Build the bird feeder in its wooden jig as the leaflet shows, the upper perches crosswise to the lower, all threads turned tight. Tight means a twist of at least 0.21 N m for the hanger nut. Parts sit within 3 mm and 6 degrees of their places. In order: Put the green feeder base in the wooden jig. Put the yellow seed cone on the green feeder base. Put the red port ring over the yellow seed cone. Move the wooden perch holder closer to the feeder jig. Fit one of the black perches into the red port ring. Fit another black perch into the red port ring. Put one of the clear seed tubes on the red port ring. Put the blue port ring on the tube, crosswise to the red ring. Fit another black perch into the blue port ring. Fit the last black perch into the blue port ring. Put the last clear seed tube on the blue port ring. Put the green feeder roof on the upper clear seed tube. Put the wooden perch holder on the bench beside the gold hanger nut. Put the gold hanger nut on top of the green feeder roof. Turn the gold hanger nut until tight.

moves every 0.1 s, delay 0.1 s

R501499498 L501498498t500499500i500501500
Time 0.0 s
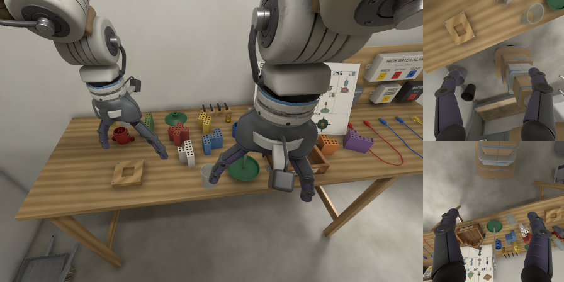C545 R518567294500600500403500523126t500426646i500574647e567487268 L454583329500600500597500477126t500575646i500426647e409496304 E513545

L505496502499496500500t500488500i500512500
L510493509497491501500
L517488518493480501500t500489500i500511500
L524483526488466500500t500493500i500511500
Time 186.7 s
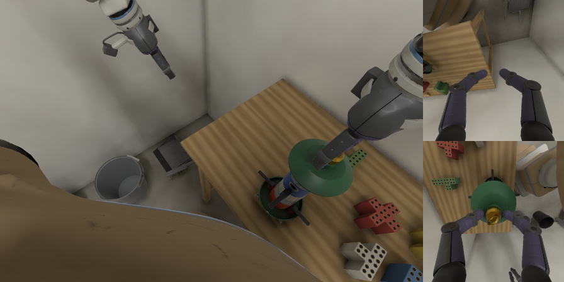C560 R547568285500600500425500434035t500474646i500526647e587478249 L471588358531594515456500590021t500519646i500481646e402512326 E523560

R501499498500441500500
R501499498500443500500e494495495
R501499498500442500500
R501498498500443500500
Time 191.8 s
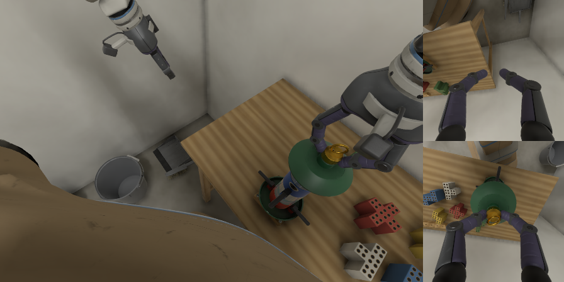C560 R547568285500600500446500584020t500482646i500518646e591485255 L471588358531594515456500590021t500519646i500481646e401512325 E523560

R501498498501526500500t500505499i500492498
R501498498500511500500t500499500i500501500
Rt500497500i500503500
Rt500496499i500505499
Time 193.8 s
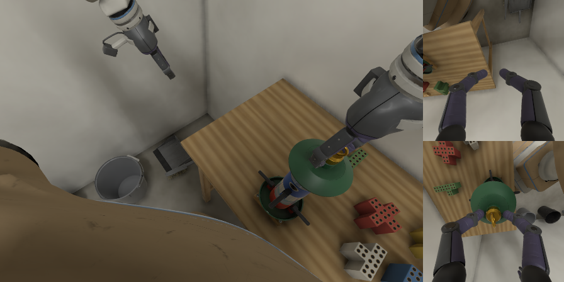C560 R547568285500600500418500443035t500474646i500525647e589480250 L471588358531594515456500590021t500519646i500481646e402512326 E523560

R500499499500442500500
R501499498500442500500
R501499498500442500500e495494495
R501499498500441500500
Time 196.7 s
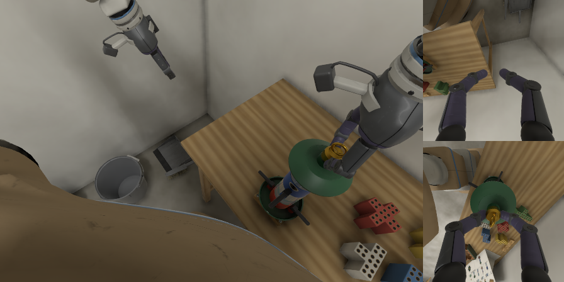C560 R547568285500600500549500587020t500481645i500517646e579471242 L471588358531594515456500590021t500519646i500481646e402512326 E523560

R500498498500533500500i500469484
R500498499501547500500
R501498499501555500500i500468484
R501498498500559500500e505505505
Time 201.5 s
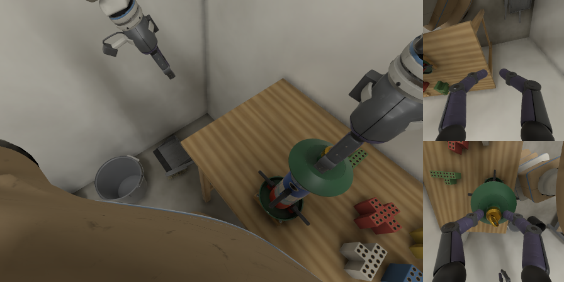C560 R547568285500600499434500425035t500474646i500525646e588479250 L471588358531594515456500590021t500519646i500481646e401512325 E523560

R500499498500441500500e495494496
R501499499500441500500
R501499499500442501500
R501499498500443501500e496495495
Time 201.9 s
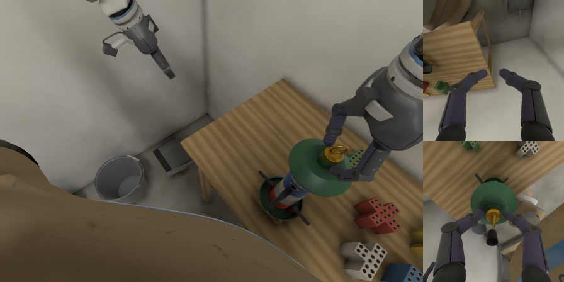C560 R547568285500600500511500401035t500474646i500525646e587477249 L471588358531594515456500590021t500519646i500481646e402512326 E523560

R501498498500441500500
R500499498500441500500
R500499499500442500500
R501499499500443500500e494495496
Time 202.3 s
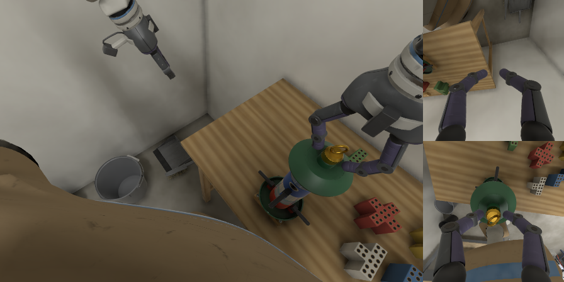C560 R547568285500600500580500440035t500474646i500525646e585475247 L471588358531594515456500590021t500519646i500481646e402512326 E523560

R501498499500441500500
R501499498500441500500
R501499498500442501500e494495496
R501499498500443501500
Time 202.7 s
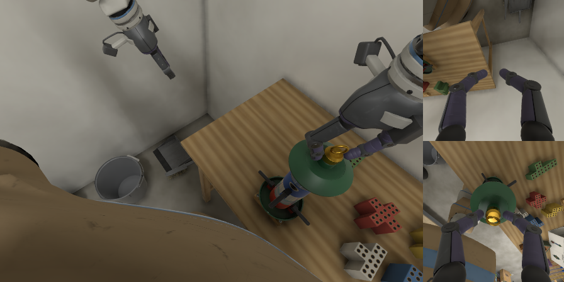C560 R547568285500600500598500520035t500474646i500525646e582473244 L471588358531594515456500590021t500519646i500481646e402512326 E523560

R500499498500444500500
R500499498500449500500
R501499499500458500500t500505500i500496500
R501499499500474500500t500510500
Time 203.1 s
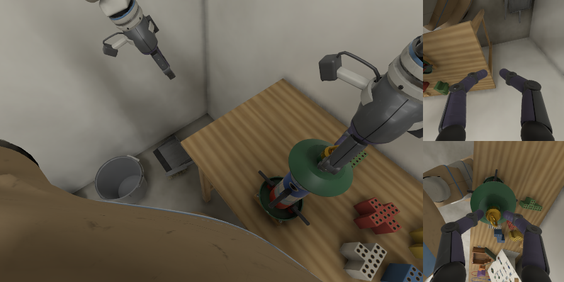C560 R547568285500600500561500579034t500475646i500525646e580471243 L471588358531594515456500590021t500519646i500481646e402512326 E523560

Rt500504500i500496500
Rt500499500i500496500
Ri500496500
Ri500496500
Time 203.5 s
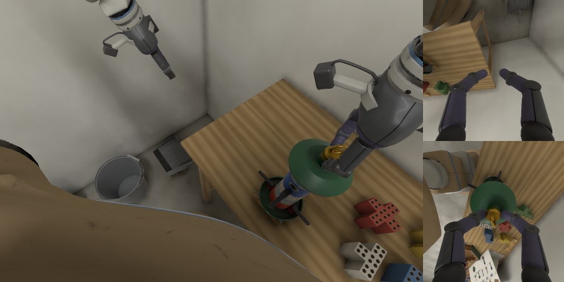C560 R547568285500600500554500584025t500477646i500519646e580471243 L471588358531594515456500590021t500519646i500481646e402512326 E523560

Rt500503499i500497499
Rt500512496i500485494
Rt500520492i500474487
Rt500523490i500469483
Ri500469484
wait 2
R500498498500517500500
R500498498500535500500e502502502
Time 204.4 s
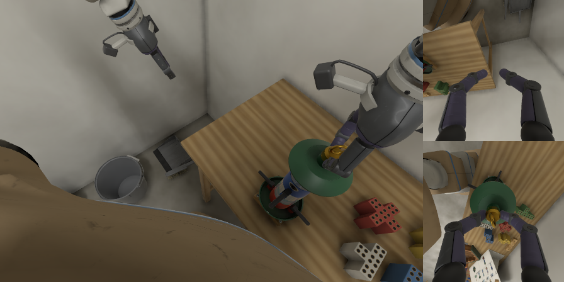C560 R547568285500600500556500583019t500481645i500517645e580472243 L471588358531594515456500590021t500519646i500481646e402512326 E523560

R501498498500550500500
R501498498501557500500
R500498498501561500500
R500498498500561500500e505505505
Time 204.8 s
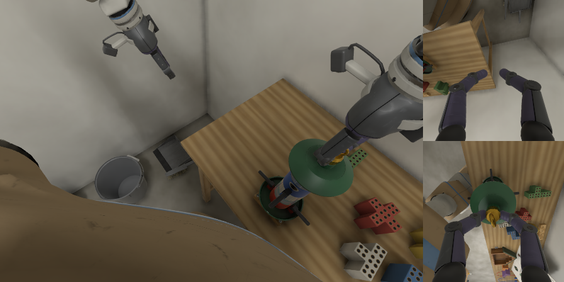C560 R547568285500600500597500526019t500481645i500517645e583473245 L471588358531594515456500590021t500519646i500481646e402512325 E523560

R501498499500562500500
R500498498501562500500
R500498498501561500500
R500498498500562500500e504505506
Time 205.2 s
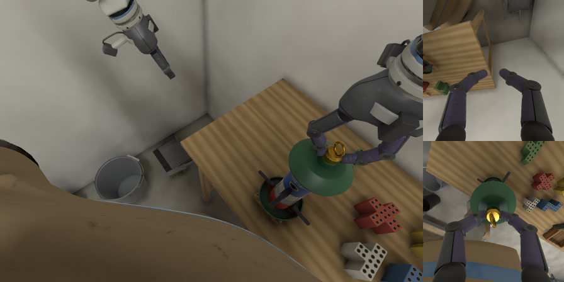C560 R547568285500600500582500443019t500481645i500517645e585476247 L471588358531594515456500590021t500519646i500481646e401512325 E523560

R500498499500563500500
R500498498500563500500
R500498498500562500500e504506505
R501499498500563500500
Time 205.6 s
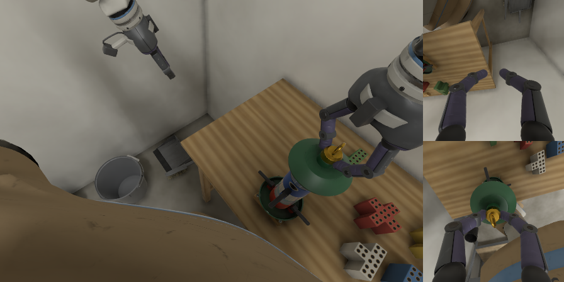C560 R547568285500600500508500400019t500481645i500517645e587478249 L471588358531594515456500590021t500519646i500481646e401512325 E523560

R501498499500562499500
R500498499500560500500
R500498499501554500500e502504505
R501498498501545500500t500517493i500476489
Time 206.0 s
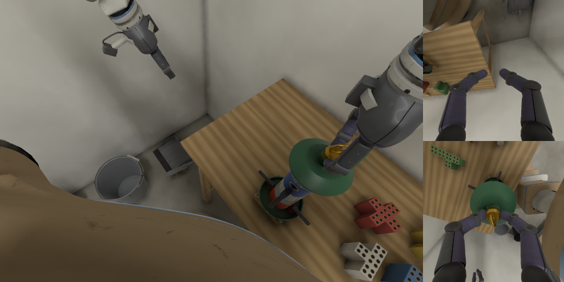C560 R547568285500600500429500430019t500481645i500517645e589480251 L471588358531594515456500590021t500519646i500481646e401512325 E523560

R501498498500527500500t500506498i500491497
Rt500499500i500501500
R500499498500502500500t500497500i500503500
Rt500496500i500503500
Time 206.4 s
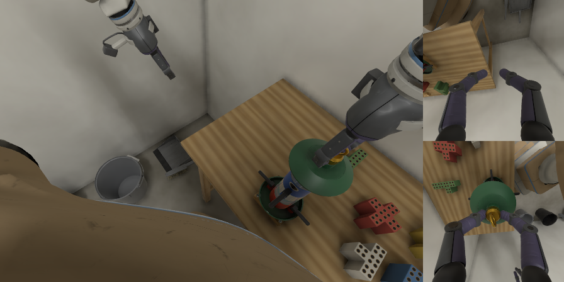C560 R547568285500600500410500456023t500479645i500519646e589481252 L471588358531594515456500590021t500519646i500481646e401512326 E523560

hold
Rt500499500
Rt500499500i500503500
R501499499500497500500i500504500
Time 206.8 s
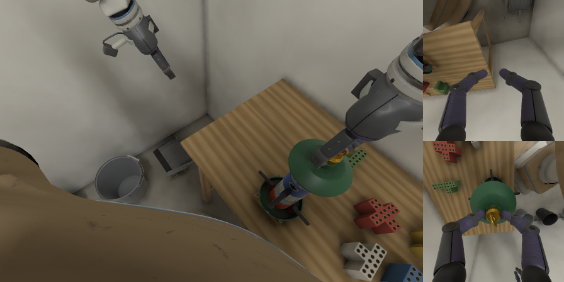C560 R547568285500600500410500456029t500476645i500521646e589481252 L471588358531594515456500590021t500519646i500481646e402512326 E523560

R501499498500487500500t500498501i500504501
R501498498500474500500
R500498498500462500500e496495496
R500499498500457500500
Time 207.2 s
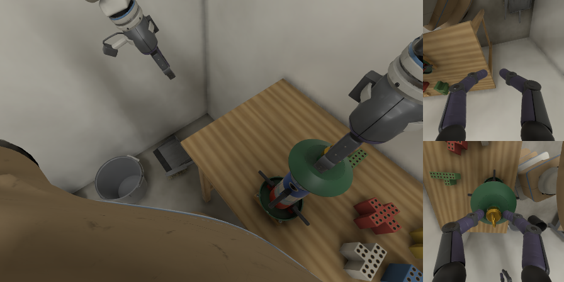C560 R547568285500600500429500430034t500474646i500525647e589480251 L471588358531594515456500590021t500519646i500481646e401512325 E523560

R501499498500459500500
R501499498500466500500t500505500i500495500
R501499499500479500500
Rt500506500i500495500
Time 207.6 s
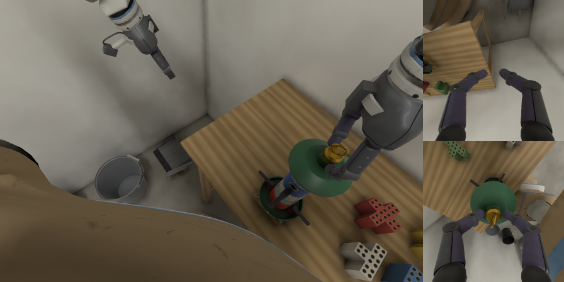C560 R547568285500600500469500405028t500478646i500522647e588479250 L471588358531594515456500590021t500519646i500481646e402512326 E523560

Rt500505500i500495500
Rt500502499i500496499
Rt500510496i500484494
Rt500519492i500472487
Rt500523489i500468483
Ri500468483
Rt500523490
Ri500467484
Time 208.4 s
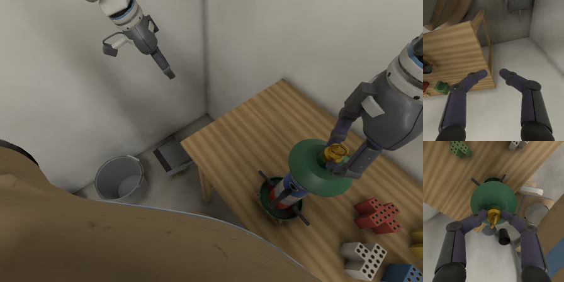C560 R547568285500600500470500405019t500482645i500518646e588479250 L471588358531594515456500590021t500519646i500481646e401512325 E523560

Ri500467483
hold
R500498498501503500500t500522490i500468484
R500498498501516500500
R500498498500531500500e501502502
R501499499500545500500t500521491i500469485
R501499499500554500500
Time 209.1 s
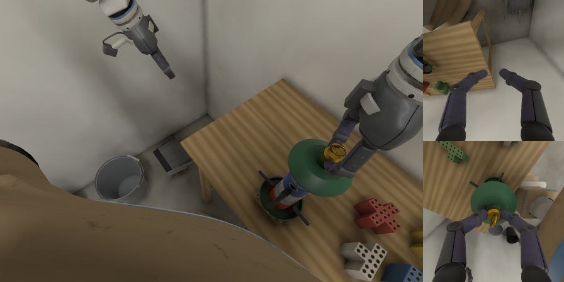C560 R547568285500600500443500418019t500482645i500518646e588480251 L471588358531594515456500590021t500519646i500481646e401512325 E523560

R500498498501556500500
R500498498501557500500e502505504
R501499499500557500500
R501499499500557500500
